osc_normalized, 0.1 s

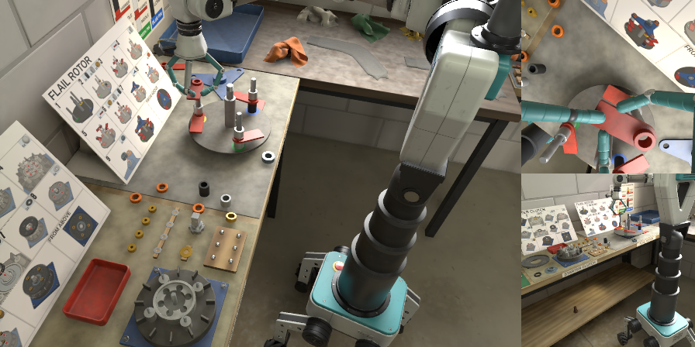R 613 -20 945, -3 7 -100, 36 -93 -8, 25, tips 0 -11 159, 22 6 165, -22 6 165. Base. Camera 112 736 1624, 24 -64 -73, -91 -41 5

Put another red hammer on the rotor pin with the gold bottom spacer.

[-0.002, 0.000, -0.025, -0.001, -0.006, 0.000, 0.88, 0.000, 0.000, 0.000, 0.000, 0.000, 0.000, 0.000, 0.000, 0.000, 0.000, 0.000, 0.000]
